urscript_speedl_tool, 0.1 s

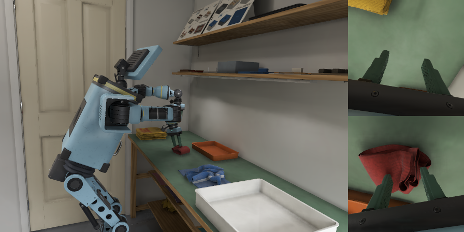R 44 490 1646, 26 96 -9, -64 25 73, 49. L 40 358 1952, 2 100 -1, 92 -1 40, 58. Base. Camera 1341, 1 17 99, 100 -4 0

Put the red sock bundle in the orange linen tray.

speedl(in_tool([-0.014, -0.011, -0.117, -0.16, -0.07, -0.13]), a=5) # right
rq_move(49) # right
speedl(in_tool([0.000, 0.000, 0.000, 0.00, 0.00, 0.00]), a=5) # left
rq_move(121) # left
set_base([0.000, 0.000, 0.00])
